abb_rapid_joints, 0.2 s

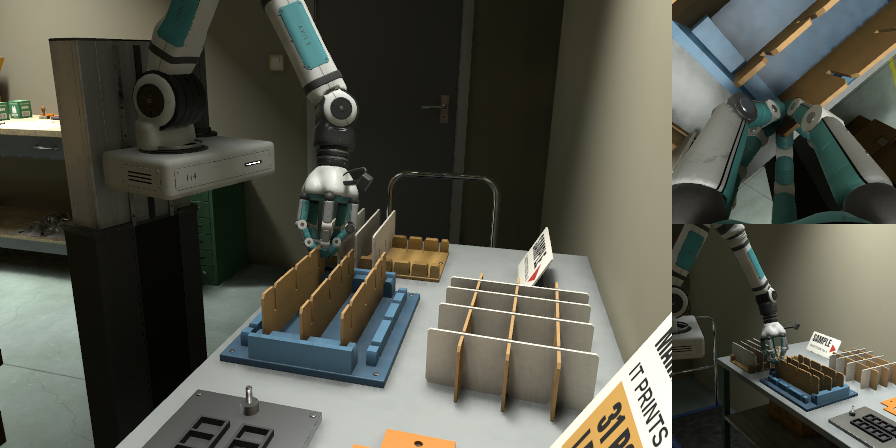R joints -11 19 133 -40 32 -151, 462 -10 81, 12 -33 -94, -96 -29 -2, 13, tips 0 -11 145, 9 -2 149, 9 14 146, -9 14 147, -10 -2 147. Torso joints 724. Base. Camera 1022 -809 416, -53 80 -28, 83 56 0
MoveAbsJ [-10.8,18.8,132.6,-40.4,31.8,-150.5], vmax, fine, tool0;
g_MoveTo 13.4;
Set_thumb [0.0,-10.6,145.1];
Set_index [8.9,-2.1,149.3];
Set_middle [8.9,14.0,146.4];
Set_ring [-9.4,14.0,146.7];
Set_little [-9.8,-2.2,147.2];
Set_torso [723.7];
Set_base [0.0,0.0,0.0];

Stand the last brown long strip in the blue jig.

MoveAbsJ [-10.8,20.0,132.6,-41.8,30.8,-149.0], vmax, fine, tool0;
g_MoveTo 0.0;
Set_thumb [0.0,-8.1,143.7];
Set_index [2.4,2.2,145.6];
Set_middle [6.9,9.8,144.1];
Set_ring [-6.4,9.3,144.3];
Set_little [-5.8,1.6,144.4];
Set_base [0.0,-0.1,0.0];
